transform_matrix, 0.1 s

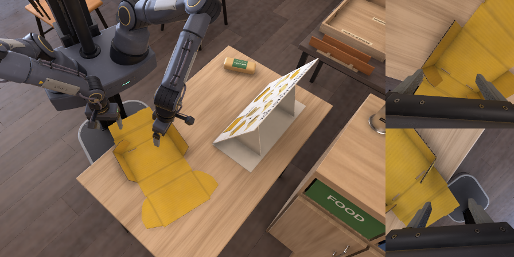R 317 -83 95, -1 2 -100, -55 -83 -1, 76. L 457 82 104, -13 -6 -99, 54 -84 -2, 110. Base. Camera 1025 -155 1086, -45 29 -85, 54 84 0
right matrix: 0.835 -0.550 -0.010 0.317 -0.550 -0.835 0.023 -0.083 -0.021 -0.013 -1.000 0.095; gripper: 0.076
left matrix: 0.831 0.541 -0.129 0.457 0.538 -0.841 -0.060 0.082 -0.141 -0.020 -0.990 0.104; gripper: 0.110
base: 0.000 0.000 0.000

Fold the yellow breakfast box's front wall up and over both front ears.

right matrix: 0.984 -0.176 -0.004 0.279 -0.176 -0.984 0.004 -0.092 -0.005 -0.003 -1.000 0.088
left matrix: 0.973 0.164 -0.161 0.485 0.163 -0.986 -0.021 0.083 -0.162 -0.006 -0.987 0.102
